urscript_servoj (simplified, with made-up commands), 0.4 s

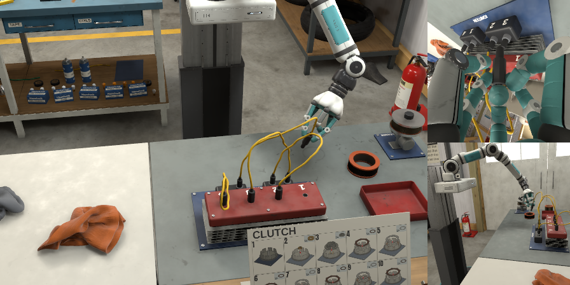R joints -36 66 74 -53 58 63, 659 229 210, 35 -58 -74, 93 24 26, 30, tips 0 -31 147, 26 -8 108, 10 14 152, 12 -17 93, -15 -6 152. Torso joints 924. Base. Camera 1893 -260 1164, -79 11 -61, 14 99 0
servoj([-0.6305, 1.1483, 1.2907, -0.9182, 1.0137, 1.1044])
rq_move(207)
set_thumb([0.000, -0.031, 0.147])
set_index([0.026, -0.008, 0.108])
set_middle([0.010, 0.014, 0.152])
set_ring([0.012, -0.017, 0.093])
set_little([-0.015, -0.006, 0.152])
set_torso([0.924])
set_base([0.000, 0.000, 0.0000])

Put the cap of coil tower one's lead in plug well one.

servoj([-0.5187, 1.2244, 1.1453, -1.0504, 0.7860, 1.2943])
rq_move(230)
set_thumb([0.000, -0.032, 0.147])
set_middle([-0.001, 0.004, 0.146])
set_little([-0.002, 0.002, 0.146])
set_base([0.000, 0.000, -0.0003])
